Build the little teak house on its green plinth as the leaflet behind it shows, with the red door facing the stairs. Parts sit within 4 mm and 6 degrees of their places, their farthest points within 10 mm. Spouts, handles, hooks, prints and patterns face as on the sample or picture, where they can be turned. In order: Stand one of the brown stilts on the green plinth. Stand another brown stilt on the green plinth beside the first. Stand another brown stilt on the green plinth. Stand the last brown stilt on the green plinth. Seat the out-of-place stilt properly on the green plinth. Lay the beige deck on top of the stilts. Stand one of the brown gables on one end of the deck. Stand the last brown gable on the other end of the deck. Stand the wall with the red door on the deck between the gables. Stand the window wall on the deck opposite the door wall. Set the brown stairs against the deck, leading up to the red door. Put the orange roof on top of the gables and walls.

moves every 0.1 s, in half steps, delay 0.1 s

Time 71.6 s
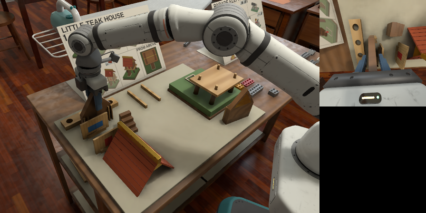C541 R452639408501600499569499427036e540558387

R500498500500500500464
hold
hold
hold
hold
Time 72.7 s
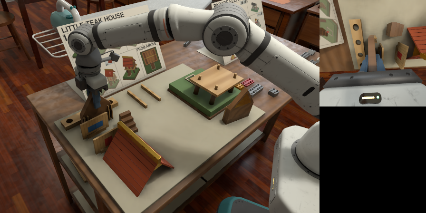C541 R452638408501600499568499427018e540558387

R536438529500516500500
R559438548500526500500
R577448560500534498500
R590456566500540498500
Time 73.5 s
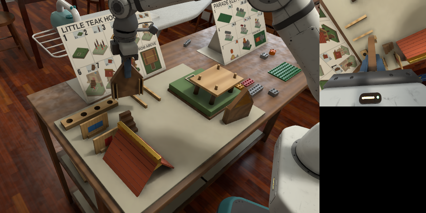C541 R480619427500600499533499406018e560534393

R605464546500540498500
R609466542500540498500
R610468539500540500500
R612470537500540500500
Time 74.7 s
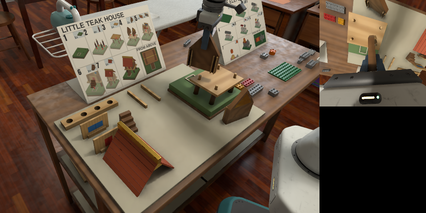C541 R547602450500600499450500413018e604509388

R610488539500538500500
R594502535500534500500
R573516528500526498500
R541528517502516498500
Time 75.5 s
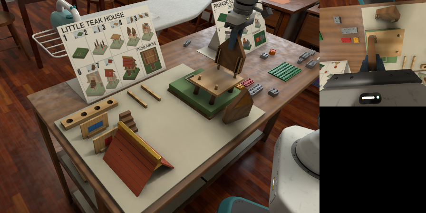C541 R572607459500600500427500432018e614507387

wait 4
R500500500
R500502500
R500504500
R500504500
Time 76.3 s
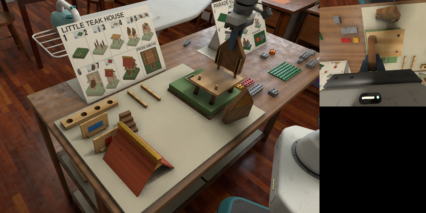C541 R572607459500600500427500432018e614507387

R500508500
R500510500498502500500
R500514500
R500516500500502500500
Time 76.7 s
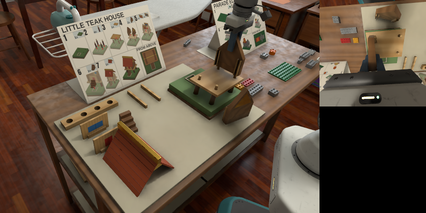C541 R571609459500600500426500432018e613508388

R500518498500504500500
R498522500
R498524500500502500500
R500524500
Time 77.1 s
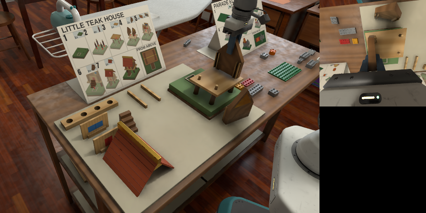C541 R571612459500600499425500434018e612508389

R500518500
hold
hold
R498506500
R498500500500500500514
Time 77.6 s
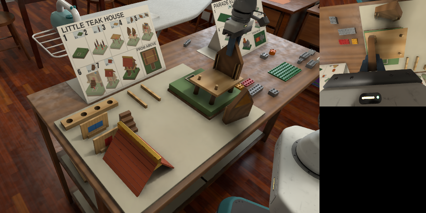C541 R571613459500600499425499434018e612508390

hold
hold
hold
hold
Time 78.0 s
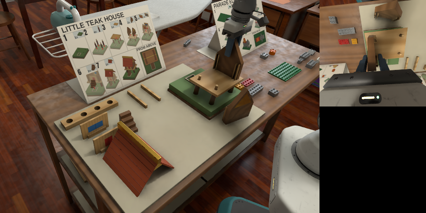C541 R571613459500600499425499434032e612508390

hold
R500484500
R500466500
R500440500
R502424498
R502416498500498500500
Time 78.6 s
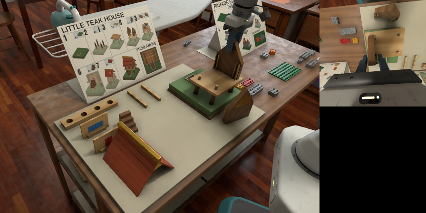C541 R571609459500600499425499434032e613507387

R503424494500494498500
R504450485500486498500
R505480475500476498504
R506506467499468496500
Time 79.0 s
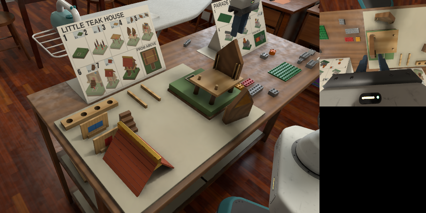C541 R572593458500600500427500432032e617506382

R507520463499462496500
R509526460499460496500
R511526460497460496500
R509526460497460496500
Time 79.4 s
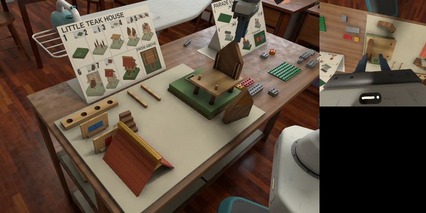C541 R573595450503600500447501415036e619505377

R509526460499460496500
R509526460499460496500
R509526460499460496500
R509526462499460496500
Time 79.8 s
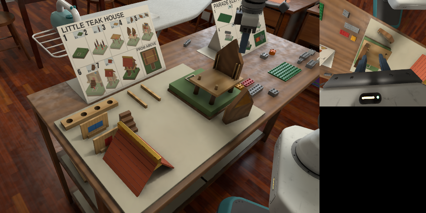C541 R575600443505600500469501405036e621505373

R509526460499460496500
R509524460499460496500
R509524460499460496500
R509526460499460496500
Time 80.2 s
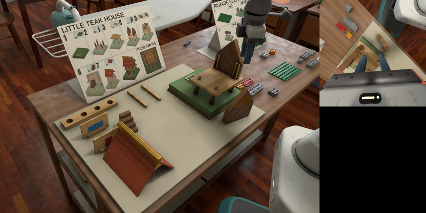C541 R577605435508600501497501400036e623504369

R509526460499460496500
R509526462497462496500
R509526464497462496500
R508534469500468498500
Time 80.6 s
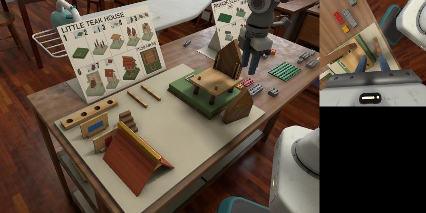C541 R579611426510599503529500404036e626504366

R505540475500474498500
R502542486500486498500
R501536494500494500500
R502520498
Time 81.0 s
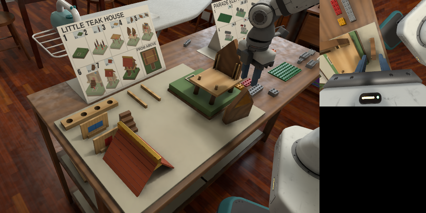C541 R580618421511599505545499411036e625504366

hold
R500500500500500500500
hold
hold
R500508500
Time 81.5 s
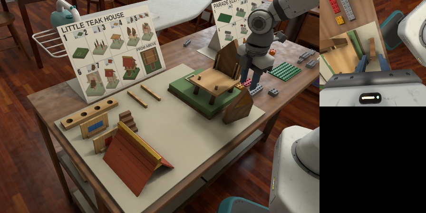C541 R580621421511599505546499411036e624504367

R500520500
R498538500
R498552500
R500562500
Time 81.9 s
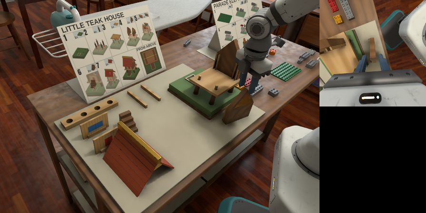C541 R580627421511599505546499411036e622504370

R502564500
R500550500
R500534498
R500518498500500500500
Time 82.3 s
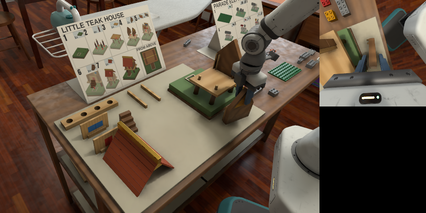C541 R580638421511599505546499411036e614506378

hold
hold
R500498500500500500464
hold
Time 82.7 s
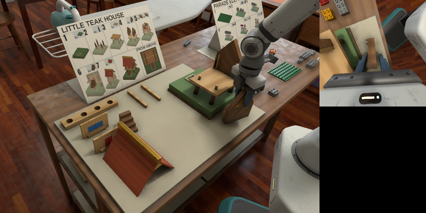C541 R580640421511599505546499411036e612506379

hold
hold
hold
hold
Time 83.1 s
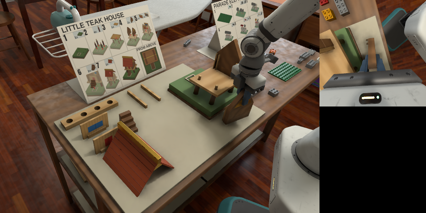C541 R580639421511599505546499411018e612506379

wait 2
R500484500
R498468500500502500500
R491450495500508500500
R482440488500516500500
R467442480500526500500
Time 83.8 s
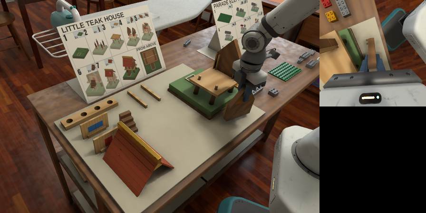C541 R579634421511599505544499410018e616505376

R458450475500534500500
R452458474500540500500
R450460477498542500500
R451458481498542500500
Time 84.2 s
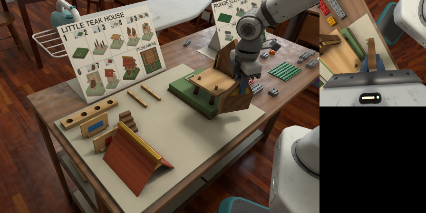C541 R572624416512599503524500403018e619505371

R449458485498540500500
R451456493500540500500
R454456500500540500500
R455456512500540500500
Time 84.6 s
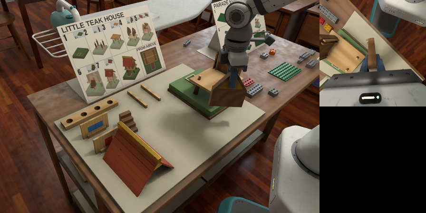C541 R561615413513599499495499400018e618505371

R459458522500542500500
R466460535500542502500
R474464546500540502500
R481470553500540500500
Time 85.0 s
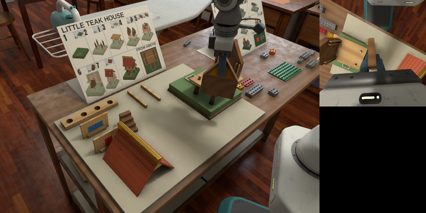C541 R553607417512599495467500406018e614505374

R488478560500540500500
R495482563500540500500
R499486563502540500500
R499502553502534500500
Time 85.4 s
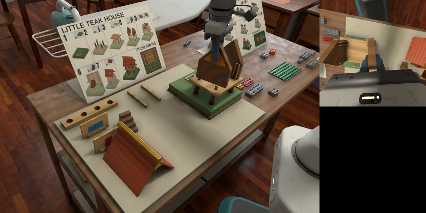C541 R550602429510599492442499419018e610506379

R500518540500526500500
R501528524500516500500
R502528512
R500520502
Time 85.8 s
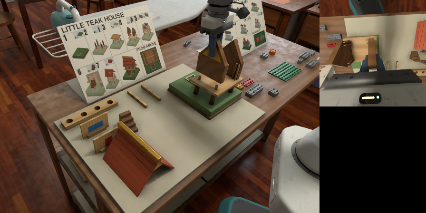C541 R550603437509599491428500431018e607508384

hold
hold
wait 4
R502500500
R502502500
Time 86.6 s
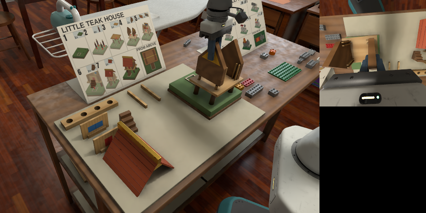C541 R550607438508599491427500432018e606508385

R502504500
R500504500
R498506500
R498510500
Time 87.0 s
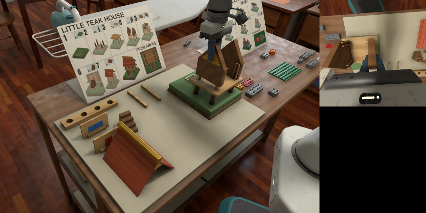C541 R550608438508599491427500432018e606508385

R496514503500502500500
R496516503500504500500
R495520505500504500500
R495522505500504500500
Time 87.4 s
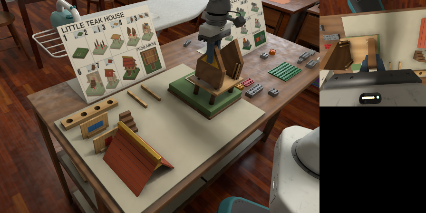C541 R550610438509599491425500433018e604509386

R495524505
R496524503
R496518503
hold
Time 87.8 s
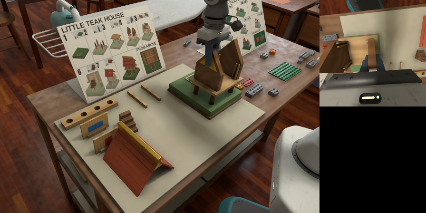C541 R549613438509599490425500434018e603510388

hold
R498506502
R498500502500500502514
hold
hold
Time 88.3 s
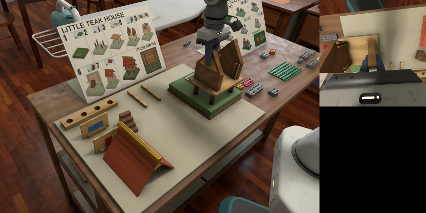C541 R549613438509599490424500435019e603510388

hold
hold
hold
R500484500
R500466500
